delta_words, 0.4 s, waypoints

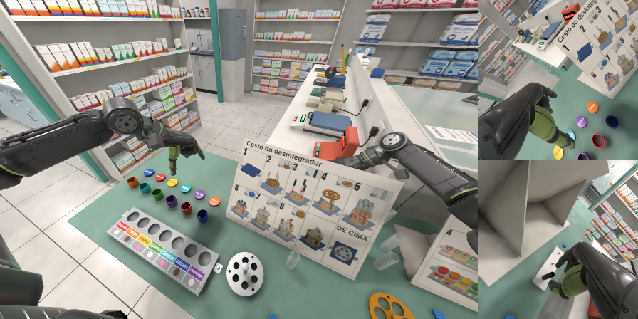R 364 476 395, 0 100 0, -98 0 19, 16, tips 15 25 124, 15 68 125, 6 44 75, -10 40 66, -22 39 60. L -165 351 384, 0 100 0, -72 0 -69, 65, tips 15 7 124, 15 -101 125, 6 -43 74, -10 -40 66, -21 -39 59. Base. Camera 553, 0 65 76, 100 0 0

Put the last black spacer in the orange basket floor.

R left 1 down 17 tipaway 0 open 1t500500500i500500500m500500500r500500499l500500500 L right 0 close 1t500500500i500499499m500500500r500500500l501500500 B500500500
